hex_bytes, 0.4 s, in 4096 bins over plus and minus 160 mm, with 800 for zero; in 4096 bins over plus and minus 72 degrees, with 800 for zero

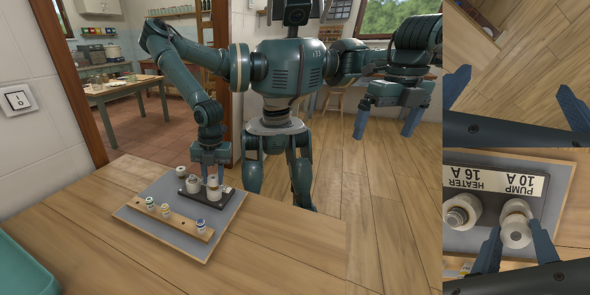R -39 382 496, 0 100 0, 99 0 -15, 35. L 380 219 446, 0 100 0, 100 0 5, 110. Base. Camera 478, -2 48 88, 100 4 0

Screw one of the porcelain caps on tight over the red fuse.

801804854800800800FFF800800800800800800000800800800
